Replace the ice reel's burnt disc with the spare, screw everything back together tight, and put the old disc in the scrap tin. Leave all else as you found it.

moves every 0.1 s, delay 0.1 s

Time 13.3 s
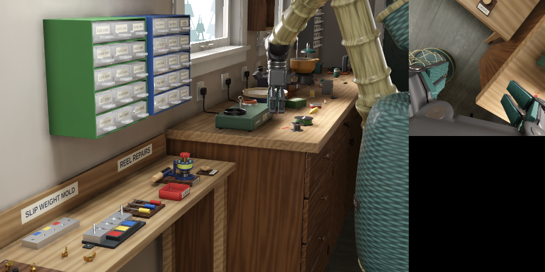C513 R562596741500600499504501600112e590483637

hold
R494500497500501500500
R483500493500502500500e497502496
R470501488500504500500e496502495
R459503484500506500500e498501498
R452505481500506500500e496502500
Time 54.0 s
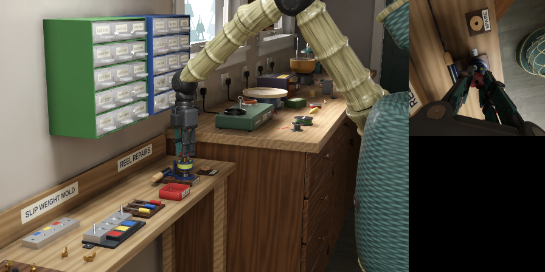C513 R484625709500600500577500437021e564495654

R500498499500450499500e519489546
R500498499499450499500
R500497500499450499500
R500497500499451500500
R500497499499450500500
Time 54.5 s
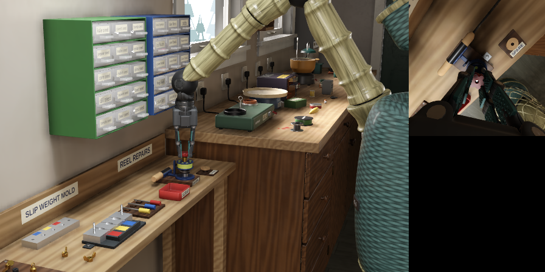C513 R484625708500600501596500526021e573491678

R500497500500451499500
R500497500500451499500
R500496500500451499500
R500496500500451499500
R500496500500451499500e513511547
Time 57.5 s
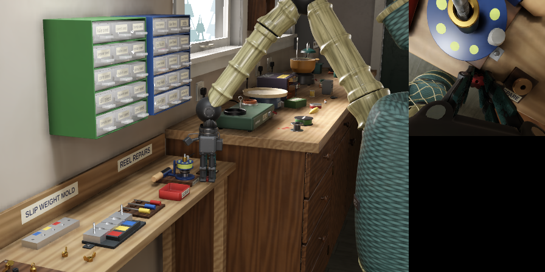C513 R503648714500600500510500600026e580498712

R500502499500500500531
R500500499
hold
R500494500
R500484500
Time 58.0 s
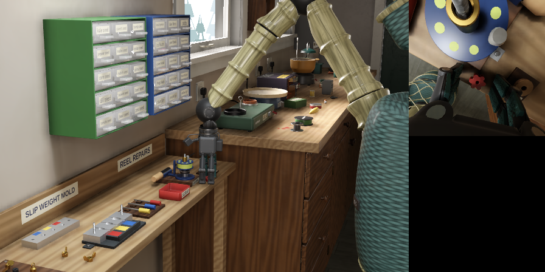C513 R503648714500600500510500600067e581497712

R501475499
R501468499
R500468500500501500500
R499470500500502500500
R493469498500505500500e513492494
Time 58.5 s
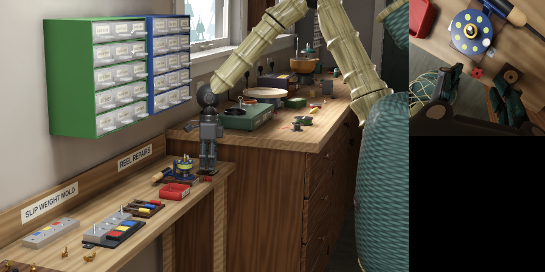C513 R503634714500600500511500599067e591491710

R483466494500509500500e505493489
R472471491500511500500e492497484
R462484488500511499500
R462500490500510499500
R472514493500509500500
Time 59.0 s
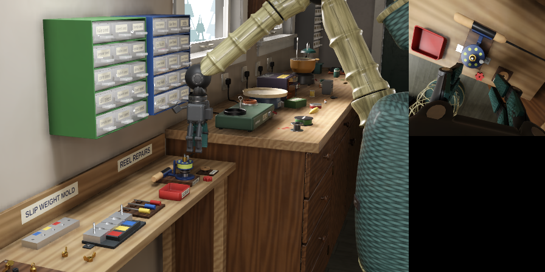C513 R490620710500600500528500596067e584491702

R486521496500506501500
R496524498
R500524499
R500522500
R500515500
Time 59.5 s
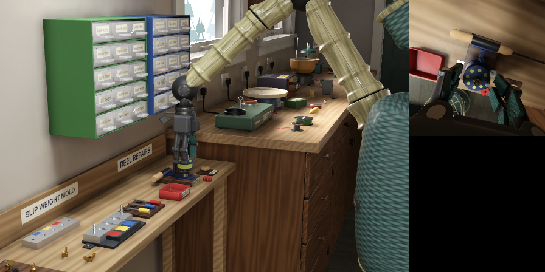C513 R484633708500600500535500594067e574496700

R500507500
hold
hold
hold
hold
R501499500500500500460
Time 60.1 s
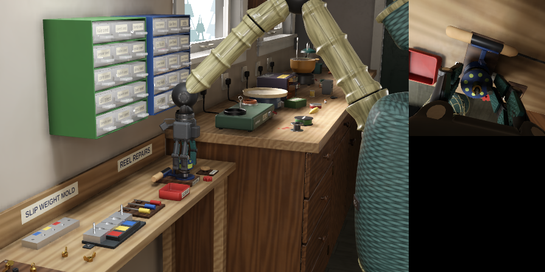C513 R484635709500600500535500594067e573497700

R501499499500500500460
R500500499500500500460
R500500500500500500460
R500500500500500500490
R500500500500500500490
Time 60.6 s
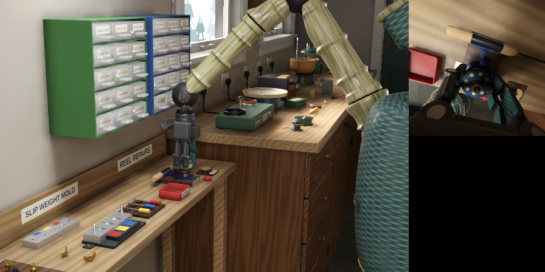C513 R484635709500600500535500594054e573497700

R500497500500500500490
R500491500
R500482500
R500474500
R500471499e515491499
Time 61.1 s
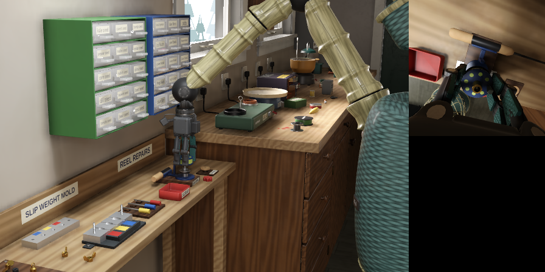C513 R484628709500600500535500594054e577494700

R500472500e515492500
R504479504e514494501
R509489511e513496506
R515498521e513498512
R518504532e513501519
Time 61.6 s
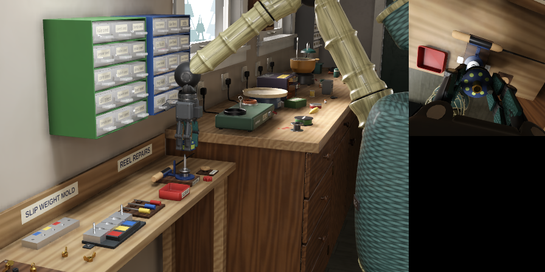C513 R488619714500600500535500594054e585491702

R519509540e512504523
R519513544e511507525
R519516546e509509526
R518517547e507510527
R517519546e505512526
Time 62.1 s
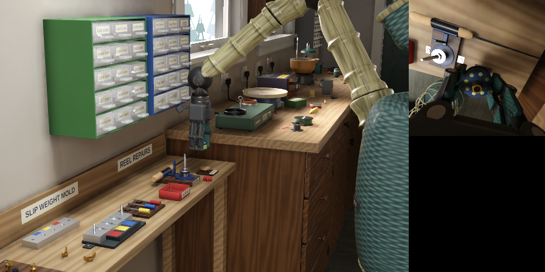C513 R498627738500600499535501594054e591495718

R515523545e503514526
R513526541e499516525
R510528537e495517523
R506528529e492517519
R502526517e489515513
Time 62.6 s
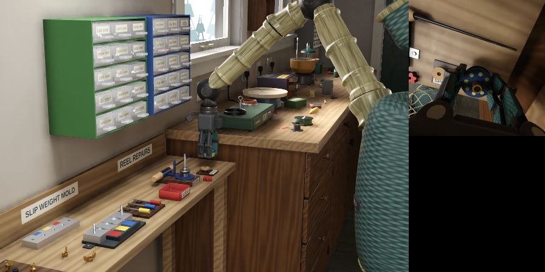C513 R504642760500600499535501594054e590505732

R499520508e490511507
R499512502e492506503
R500506499e496503501
R500502499e498501500
Re499501500
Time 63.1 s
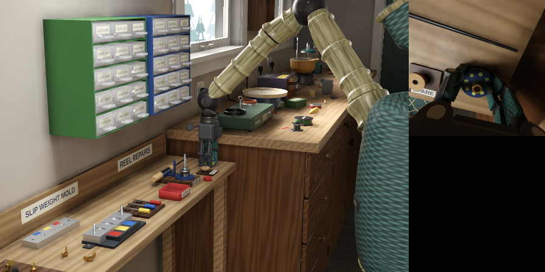C513 R504648762499600500535501594054e587508734

hold
hold
R500501499501500499511
hold
R500500499
hold
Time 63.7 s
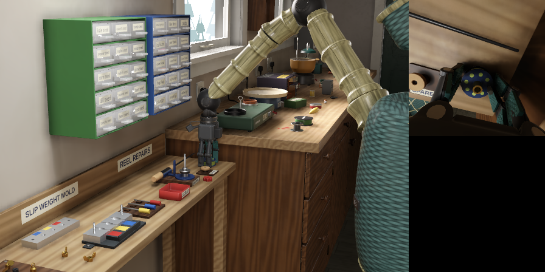C513 R504649762500600500535500594065e586508733

R500493500
R500484499
R501475499
R501471499
R500468492e516488494
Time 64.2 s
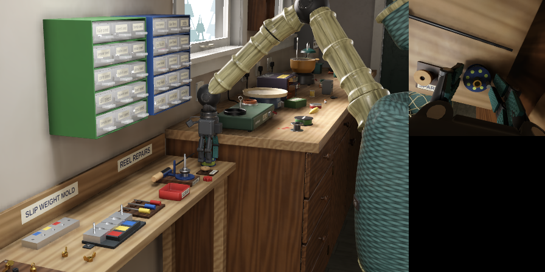C513 R504641762500600500535500594065e591504731

R498465482e516484487
R495466470
R490471459
R486478454
R484484452499501500500
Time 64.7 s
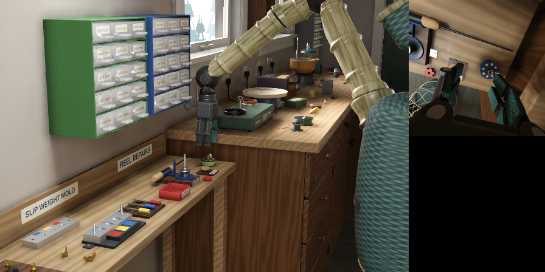C513 R500623744500600501535499594065e594495718

R482489450
R481494450e487494477
R480499451e484497478
R478503452e480499477
R479508458
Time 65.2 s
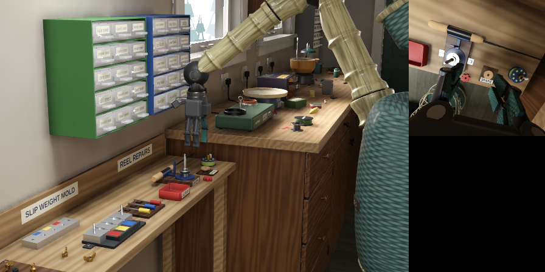C513 R489620717500600500536500593065e586491704

R482514470
R488521483
R495529494
R499529500
R500524501
